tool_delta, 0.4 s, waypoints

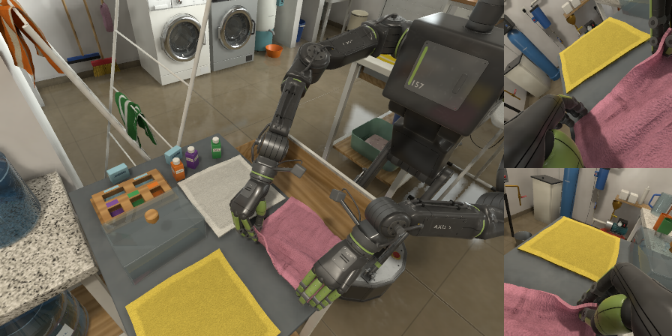R 44 602 381, 20 93 -32, -78 -5 -63, 0, tips 14 42 124, 22 52 126, 3 50 125, -12 47 122, -27 49 109. L 191 628 282, -7 100 5, 77 2 63, 96, tips 15 15 121, 20 -103 123, 3 -108 121, -12 -96 122, -27 -97 106. Base. Camera 1495, 4 70 72, 100 -6 0

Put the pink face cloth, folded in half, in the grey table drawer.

R500500500t506537480i497476488m502489494r500500500l500500500 L499493503500500500476t501475506i501515503m500512505r500504500l500504502 B500500500
